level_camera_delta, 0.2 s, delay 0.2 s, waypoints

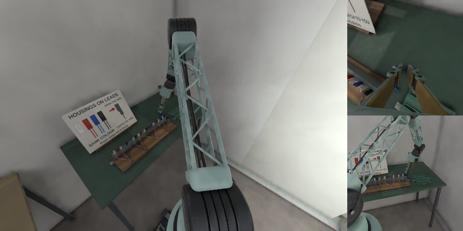R -116 767 991, -33 94 -8, 34 20 92, 19. Camera 820, 0 64 76, 100 0 0

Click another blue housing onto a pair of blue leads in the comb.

R502499503494472518500
